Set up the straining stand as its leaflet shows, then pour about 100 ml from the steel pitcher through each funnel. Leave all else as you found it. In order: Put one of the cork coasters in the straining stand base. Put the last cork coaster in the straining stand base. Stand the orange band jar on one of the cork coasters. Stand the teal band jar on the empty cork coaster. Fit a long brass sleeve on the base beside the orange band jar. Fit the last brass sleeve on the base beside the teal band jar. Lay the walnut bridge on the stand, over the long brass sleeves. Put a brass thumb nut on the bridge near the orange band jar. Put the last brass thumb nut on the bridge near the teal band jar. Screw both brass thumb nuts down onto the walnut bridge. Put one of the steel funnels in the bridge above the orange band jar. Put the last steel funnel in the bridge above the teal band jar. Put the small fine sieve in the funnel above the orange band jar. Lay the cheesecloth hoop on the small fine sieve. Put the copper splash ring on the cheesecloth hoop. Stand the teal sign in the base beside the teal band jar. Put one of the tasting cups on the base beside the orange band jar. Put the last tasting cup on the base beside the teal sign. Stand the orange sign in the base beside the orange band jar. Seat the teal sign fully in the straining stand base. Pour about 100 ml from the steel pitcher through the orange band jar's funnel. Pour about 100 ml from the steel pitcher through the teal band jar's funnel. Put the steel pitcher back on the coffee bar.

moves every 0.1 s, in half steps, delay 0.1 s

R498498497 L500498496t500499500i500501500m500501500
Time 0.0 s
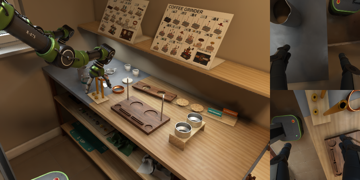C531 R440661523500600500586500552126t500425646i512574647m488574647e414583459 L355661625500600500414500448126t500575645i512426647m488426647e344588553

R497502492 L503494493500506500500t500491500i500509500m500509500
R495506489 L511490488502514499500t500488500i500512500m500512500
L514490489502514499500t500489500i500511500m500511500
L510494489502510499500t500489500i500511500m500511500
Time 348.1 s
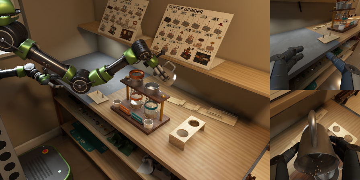C531 R536625510561579505511498401070t500457645i512545647m488543647e431622485 L369676567595528516512517402062t500540646i512461646m488461646e235648543

R515376531507508515500
R512376530510510515500
R504376536511512517500
R488382541513512520500
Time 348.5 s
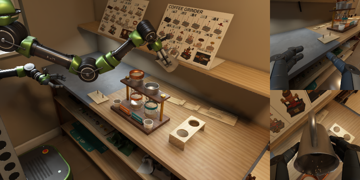C531 R539605515553584506506504400070t500457645i512545647m488543647e440605488 L370676567595528516512517402062t500540646i512461646m488461646e235648543

R460406552512514523500
R432438561512514523500
R408480564510512522500
R400510560506510520500
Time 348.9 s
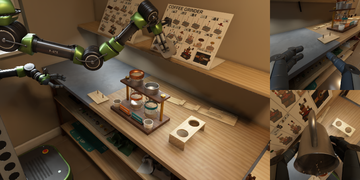C531 R534591523543590509498511401070t500457645i512545647m488543647e443598492 L369676567595528516512517402062t500540646i512461646m488461646e234648543

R397534555504506517500
R397548550501504513500
R397556547499502513500
R399562546499500513500
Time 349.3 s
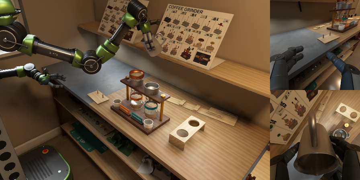C531 R517595533534594509492513401070t500457645i512545647m488543647e438608498 L369676567595528516512517402062t500540646i512461646m488461646e234648543

R402564547499498513500
R402566547498496511500
R403566546498496511500
R405566545497496509500
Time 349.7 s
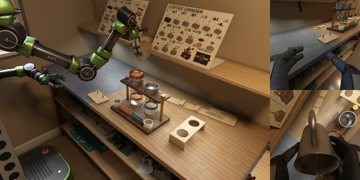C531 R498608542527596509492511401070t500457645i512545647m488543647e426624503 L369676567595528516512517402062t500540646i512461646m488461646e234648543

R407568544498496511500
R408568545495494510500
R408568545495494510500
R408568545495494510500
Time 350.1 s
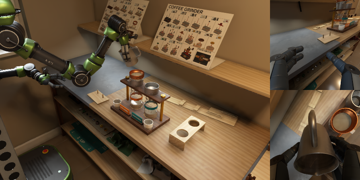C531 R482621550520598507494508401070t500457645i512545647m488543647e415634507 L369676567595528516512517402062t500540646i512461646m488461646e235648543

R406568546497492509500
R409568547497492509500
R409568547495490508500
R410568549494490509500
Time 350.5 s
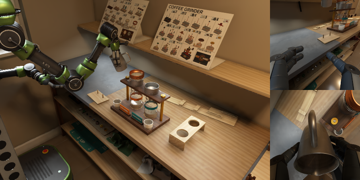C531 R466633558515599505498505400070t500457645i512545647m488543647e404642508 L369676567595528516512517402062t500540646i512461646m488461646e235648543

R408568550494488509500
R409568551495488510500
R411566553495486510500
R411566553495486510500
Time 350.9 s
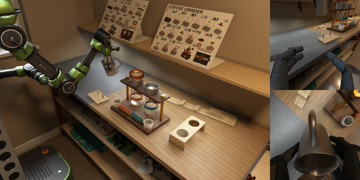C531 R450646567509600502505502400070t500457645i512545647m488543647e393648509 L369676567595528516512517402062t500540646i512461646m488461646e235648543

R412564555494484509500
R411562558494484509500
R413560561495482510500
R413558564493480512500
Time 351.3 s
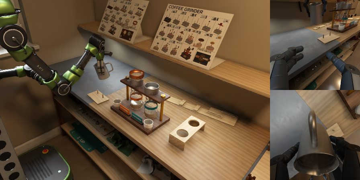C531 R435658576503600499514498401070t500457645i512545647m488543647e384651510 L369676567595528516512517402062t500540646i512461646m488461646e235648543

R415554567493478512500
R414550570493476512500
R415544574494474513500
R415538579495472515500
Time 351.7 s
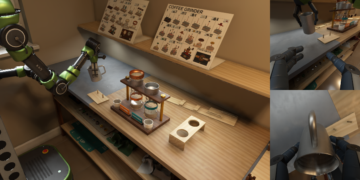C531 R419668588497600494527495404070t500457645i512545647m488543647e380651514 L369676567595528516512517402062t500540646i512461646m488461646e235648543

R417530585494470516500
R420522590494470516500
R424512589496470517500
R428506584496474517500
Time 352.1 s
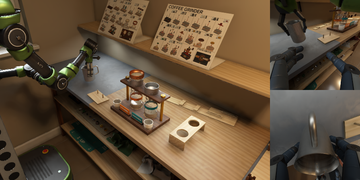C531 R405674603489599488545494411070t500457645i512545647m488543647e379646525 L369676567595528516512517402062t500540646i512461646m488461646e235648543

R437502569498480516500
R448502555499486513500
R462502537501492509500
R472500523502496506500
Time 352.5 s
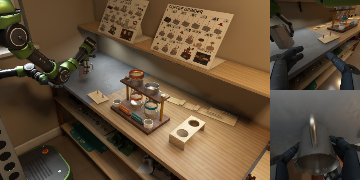C531 R394675615482597484555497417070t500457645i512545647m488543647e379641534 L369676567595528516512517402062t500540646i512461646m488461646e235648543

R485500510
hold
hold
hold
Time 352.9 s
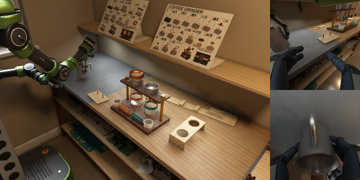C531 R391675618480597484556498417070t500457645i512545647m488543647e379640534 L369676567595528516512517402062t500540646i512461646m488461646e234648543

hold
hold
R501496497
R502496496
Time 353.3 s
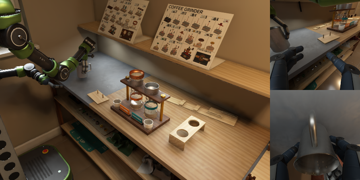C531 R391675618480597485556498417070t500457645i512545647m488543647e379640534 L369676567595528516512517402062t500540646i512461646m488461646e235648543

hold
R502496496
hold
hold
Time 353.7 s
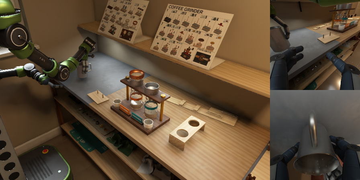C531 R392675617480597485556498417070t500457645i512545647m488543647e379640534 L369676567595528516512517402062t500540646i512461646m488461646e235648543

hold
R499506498
R501516497
R501528497
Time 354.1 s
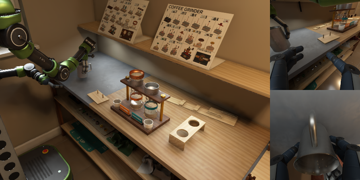C531 R392676617480597485556499417070t500457645i512545647m488543647e379640534 L369676567595528516512517402062t500540646i512461646m488461646e235648543

R501532497
R499530498
R499522498
R499512498
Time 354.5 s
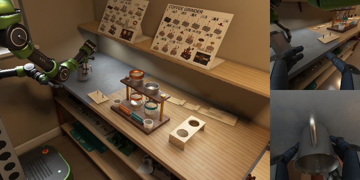C531 R392682617480597485556498417070t500457645i512545647m488543647e378641533 L369676567595528516512517402062t500540646i512461646m488461646e235648543

hold
hold
R500498496
hold
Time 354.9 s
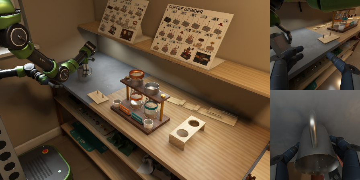C531 R392683617480597485556498417070t500457645i512545647m488543647e378641533 L369676567595528516512517402062t500540646i512461646m488461646e235648543

R501500497t500527495i500478497m500478497
Rt500509499i500492500m500492500
R499500498500502500500t500499500i500501500m500501500
Rt500498500i500502500m500502500
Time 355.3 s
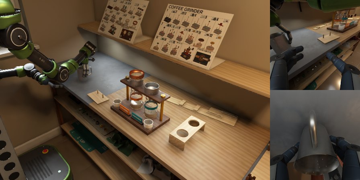C531 R392683617480597485556499417072t500456645i512545647m488544647e378641533 L369676567595528516512517402062t500540646i512461646m488461646e235648543

Rt500498500i500503500m500503500
Rt500497500i500504500m500504500
Rt500487500i500511500m500511500
Rt500487501m500511500
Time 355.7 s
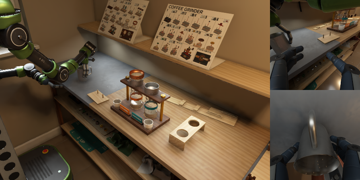C531 R392683617480597485556498417080t500452645i512549647m488548647e378641533 L369676567595528516512517402062t500540646i512461646m488461646e235648543

hold
Rt500497500
hold
hold
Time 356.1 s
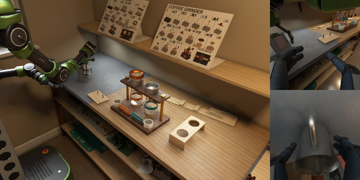C531 R392683617480597485556498417100t500441645i512558647m488557647e378641533 L369676567595528516512517402062t500540646i512461646m488461646e235648543

hold
R501496497
hold
R501488497
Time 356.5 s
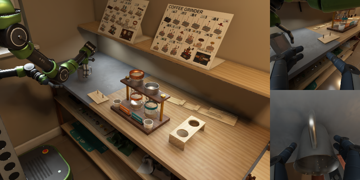C531 R392683617480597485556498417100t500441645i512558647m488558647e378641533 L369676567595528516512517402062t500540646i512461646m488461646e235648543

R499478498
R499456498
R499436498
R498416497
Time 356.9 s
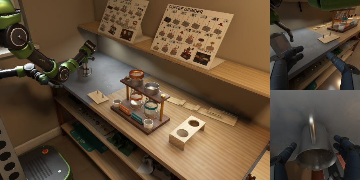C531 R392679617480597485556499417100t500441645i512558647m488558647e379641534 L369676567595528516512517402062t500540646i512461646m488461646e235648543

R493408493
R471412474
R448426453
R439442442
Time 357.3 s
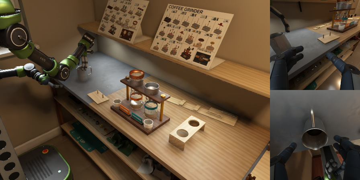C531 R389664615480597485556499417100t500441645i512558647m488558647e378641534 L369676567595528516512517402062t500540646i512461646m488461646e235648543

R444452446
R458466458
R472478471
R485488484
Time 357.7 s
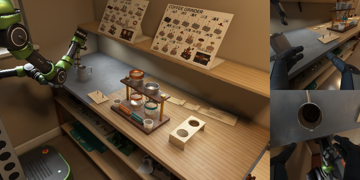C531 R380656606480597485556499417100t500441645i512558647m488558647e374645530 L369676567595528516512517402062t500540646i512461646m488461646e235648543

hold
R498498497
hold
hold
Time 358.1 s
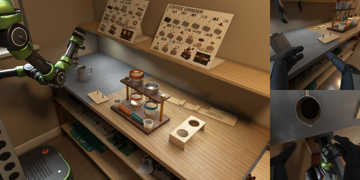C531 R379655605480597485556499417100t500441645i512558647m488558647e374645530 L369676567595528516512517402062t500540646i512461646m488461646e235648543

hold
hold
hold
hold
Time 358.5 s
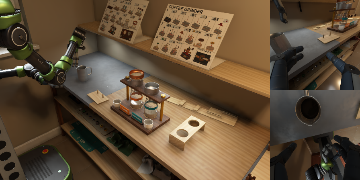C531 R379655605480597485556498417100t500441645i512558647m488558647e374645530 L369676567595528516512517402062t500540646i512461646m488461646e235648543

hold
hold
hold
hold
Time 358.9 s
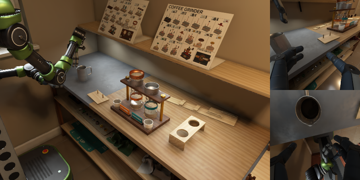C531 R379655605480597485556498417100t500441645i512558647m488558647e374645530 L369676567595528516512517402062t500540646i512461646m488461646e235648543

hold
hold
hold
hold
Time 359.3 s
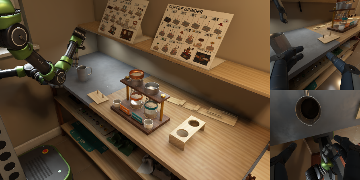C531 R379655605480597485556498417100t500441645i512558647m488558647e374645530 L369676567595528516512517402062t500540646i512461646m488461646e235648543

done
